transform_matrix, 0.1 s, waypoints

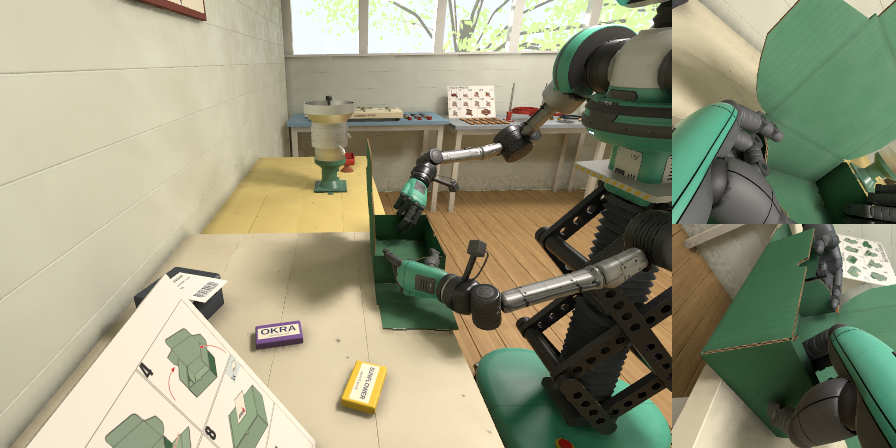R 523 -114 41, 53 10 -84, 4 99 14, 7, tips 15 39 123, 24 61 125, 7 61 127, -10 42 58, -22 41 53. L 544 108 76, -3 -100 -6, -100 3 -1, 61, tips 16 6 123, 16 -96 126, 6 -43 74, -10 -40 67, -22 -39 60. Base. Camera 704 855 470, 0 -92 -40, -100 1 -1
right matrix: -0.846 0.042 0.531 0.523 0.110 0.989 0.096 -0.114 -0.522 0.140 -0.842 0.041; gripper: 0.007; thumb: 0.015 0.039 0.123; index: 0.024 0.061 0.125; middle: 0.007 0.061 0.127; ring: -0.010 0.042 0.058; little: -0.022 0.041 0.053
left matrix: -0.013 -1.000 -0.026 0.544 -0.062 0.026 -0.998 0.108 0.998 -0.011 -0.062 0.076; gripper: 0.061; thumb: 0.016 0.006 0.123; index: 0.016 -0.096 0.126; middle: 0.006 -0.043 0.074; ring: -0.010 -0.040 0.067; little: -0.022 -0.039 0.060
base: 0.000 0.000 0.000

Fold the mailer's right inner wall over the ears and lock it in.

right matrix: -0.853 0.042 0.520 0.524 0.103 0.991 0.088 -0.116 -0.512 0.129 -0.849 0.038; gripper: 0.000; thumb: 0.015 0.040 0.123; index: 0.023 0.059 0.124; middle: 0.006 0.054 0.124; ring: -0.010 0.042 0.060; little: -0.021 0.041 0.053
left matrix: -0.015 -1.000 -0.026 0.543 -0.065 0.027 -0.997 0.108 0.998 -0.013 -0.066 0.065; thumb: 0.003 0.006 0.122; index: 0.013 -0.097 0.125; middle: 0.006 -0.043 0.075; ring: -0.010 -0.041 0.067; little: -0.021 -0.039 0.060
base: 0.000 0.000 -0.001
